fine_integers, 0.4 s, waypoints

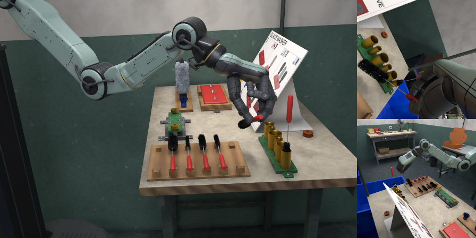R 805 -294 1012, 20 -45 -87, 96 25 9, 8, tips 19 42 148, 30 69 150, 8 69 149, -14 51 68. Base. Camera 713 -1136 1349, -11 92 -38, 99 10 -5
80541,-29370,101194,16622,20901,-3217,836,1918,4171,14800,3035,6930,14954,814,6905,14948,-1382,5092,6806,0,0,0

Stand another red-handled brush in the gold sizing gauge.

82141,-29088,104910,14185,19167,-4928,0,2028,4961,14550,2937,6456,14789,783,6454,14768,-1381,5152,6687,23,0,-3
